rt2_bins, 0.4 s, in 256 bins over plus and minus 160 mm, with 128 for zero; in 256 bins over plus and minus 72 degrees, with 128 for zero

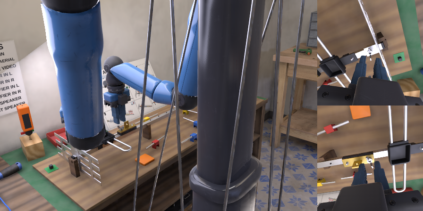R 470 -155 157, 0 0 -100, 1 100 0, 19. L 473 33 154, 0 0 -100, 56 83 0, 19. Base. Camera -421 512 666, 65 -65 -38, -72 -69 -4

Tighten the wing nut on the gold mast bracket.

0 128 127 115 128 128 129 202 128 128 109 128 128 129 202 128 128 128
